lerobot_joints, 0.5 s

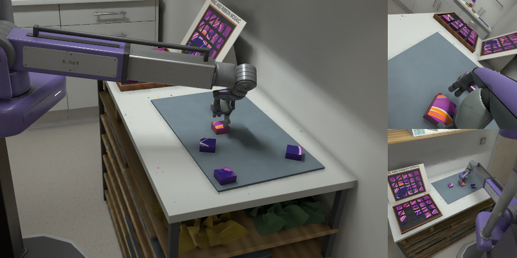R joints -20 84 230 36 -94 -106, 636 327 54, 0 0 -100, -59 81 0, 60, tips 15 10 122, 24 85 123, 6 85 123, -9 31 79, -18 32 71. Torso joints 695. Base. Camera 893 -1068 827, -21 84 -50, 96 27 5
{"j1.pos": -20.2, "j2.pos": 83.6, "j3.pos": 230.3, "j4.pos": 35.8, "j5.pos": -94.0, "j6.pos": -106.5, "grip.pos": 64, "thumb_x.pos": 15.1, "thumb_y.pos": 10.3, "thumb_z.pos": 122.2, "index_x.pos": 24.1, "index_y.pos": 85.1, "index_z.pos": 122.9, "middle_x.pos": 6.2, "middle_y.pos": 84.9, "middle_z.pos": 122.8, "ring_x.pos": -8.8, "ring_y.pos": 31.1, "ring_z.pos": 78.6, "little_x.pos": -18.5, "little_y.pos": 32.1, "little_z.pos": 70.7, "t1.pos": 694.8, "forward.pos": 0.0, "left.pos": 0.0, "turn_left.pos": 0.0}

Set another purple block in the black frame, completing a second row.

{"j1.pos": -20.3, "j2.pos": 81.9, "j3.pos": 232.9, "j4.pos": 35.6, "j5.pos": -92.5, "j6.pos": -107.3, "grip.pos": 54, "thumb_x.pos": 15.1, "thumb_y.pos": 15.3, "thumb_z.pos": 122.2, "index_x.pos": 24.1, "index_y.pos": 79.1, "index_z.pos": 122.9, "middle_x.pos": 6.2, "middle_y.pos": 79.9, "middle_z.pos": 122.8, "ring_x.pos": -8.8, "ring_y.pos": 31.0, "ring_z.pos": 78.0, "little_x.pos": -18.1, "little_y.pos": 32.5, "little_z.pos": 70.5, "t1.pos": 694.8, "forward.pos": 0.0, "left.pos": 0.0, "turn_left.pos": 0.0}
